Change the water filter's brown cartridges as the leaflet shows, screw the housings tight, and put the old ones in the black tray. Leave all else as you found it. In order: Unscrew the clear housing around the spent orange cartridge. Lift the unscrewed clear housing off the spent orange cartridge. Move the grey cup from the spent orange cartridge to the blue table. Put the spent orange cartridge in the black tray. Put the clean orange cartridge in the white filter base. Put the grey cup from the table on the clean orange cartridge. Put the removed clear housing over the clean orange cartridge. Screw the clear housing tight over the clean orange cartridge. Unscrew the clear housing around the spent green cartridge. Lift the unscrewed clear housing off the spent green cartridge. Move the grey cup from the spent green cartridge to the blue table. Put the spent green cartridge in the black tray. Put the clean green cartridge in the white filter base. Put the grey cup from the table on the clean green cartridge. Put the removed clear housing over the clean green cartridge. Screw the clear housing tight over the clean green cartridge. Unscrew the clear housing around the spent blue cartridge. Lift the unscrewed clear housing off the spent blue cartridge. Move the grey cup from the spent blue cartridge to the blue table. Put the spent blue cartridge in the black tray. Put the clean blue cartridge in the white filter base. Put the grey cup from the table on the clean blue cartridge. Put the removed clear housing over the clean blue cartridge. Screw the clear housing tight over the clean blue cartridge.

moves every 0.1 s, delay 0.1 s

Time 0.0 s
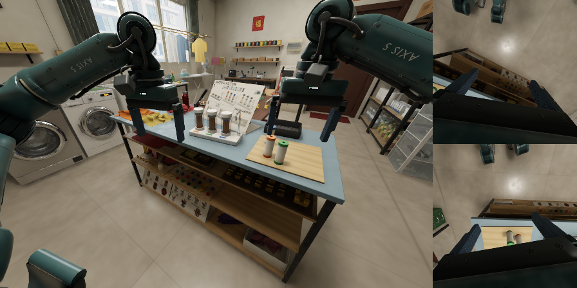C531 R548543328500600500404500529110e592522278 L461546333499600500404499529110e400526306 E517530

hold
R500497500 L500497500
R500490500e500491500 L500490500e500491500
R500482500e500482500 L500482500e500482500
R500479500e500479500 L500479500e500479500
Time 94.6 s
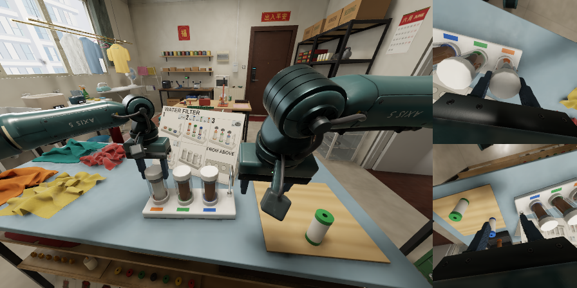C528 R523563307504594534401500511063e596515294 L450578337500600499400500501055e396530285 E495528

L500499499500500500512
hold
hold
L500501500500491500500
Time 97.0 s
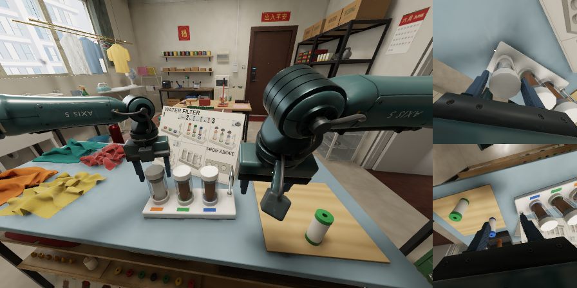C528 R523563307504594534401500511063e596515294 L450578337500600499593501537067e399519283 E495528

L500499500500449500500
L500500500500449500500
L500500500500450501500
L500500499499456500500e505490498
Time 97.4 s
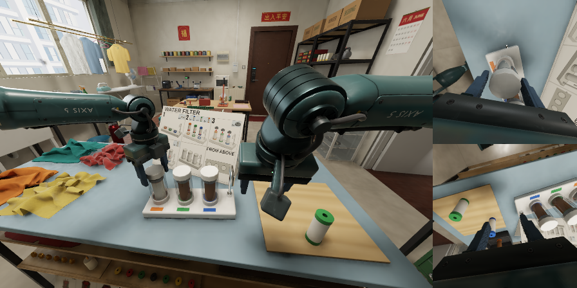C528 R523562307504594534401500511063e596515294 L450578337499600499532501595067e401513282 E495528

L500500500500469500500
L500500500500481500500
hold
hold
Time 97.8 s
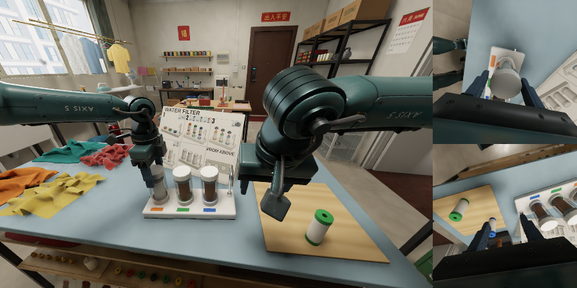C528 R523563307504594534401500511063e596515294 L450578337499600499500501600067e402511281 E495528

hold
L500500500500500500460
L500500500500500500460
L500500500500500500460
L500500500500500500460
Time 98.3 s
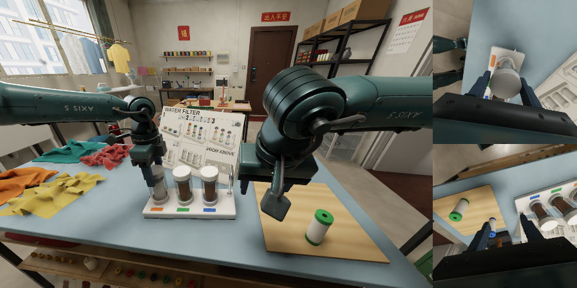C528 R523563307504594534401500511063e596515294 L450578337499600500500500600056e402511281 E495528

L500500499500500500490
L500500499500500500490
L500500499500500500490
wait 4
L500500499500513500500
L500500499500527500500
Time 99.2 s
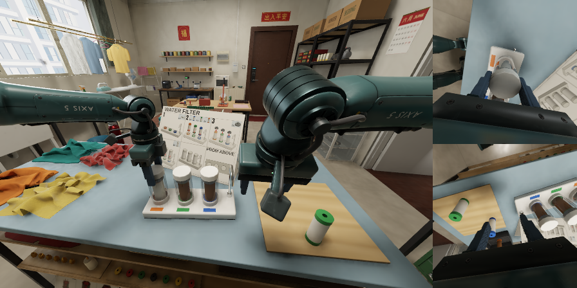C528 R523563307504594534401500511063e596515294 L450578337499600500502500600055e402511281 E495528

L500500499500539500500
L500500499500549500500
L500500499500553500500
L500500499500554500500
